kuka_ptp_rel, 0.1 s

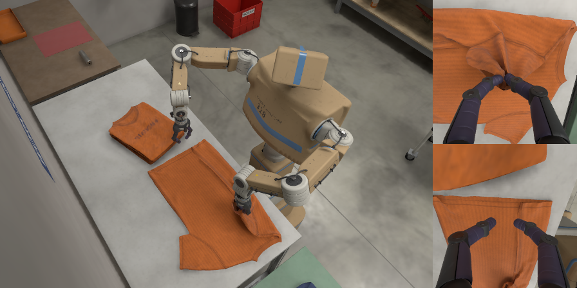R joints 99 41 -114 104 -71 2 -28, 377 -303 140, 0 0 -100, -100 0 0, 28, tips 0 -23 146, 0 22 147. L joints 97 16 -116 94 -67 10 77, 368 172 124, -10 0 -100, 0 100 0, 0, tips 0 7 147, 0 -9 148. Torso joints 576. Base. Camera 888 606 1558, -36 -45 -82, -80 60 3

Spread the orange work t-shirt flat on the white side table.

L: PTP_REL {A1 0.65, A2 1.11, A3 0.76, A4 2.15, A5 -0.91, A6 1.07, A7 0.89}
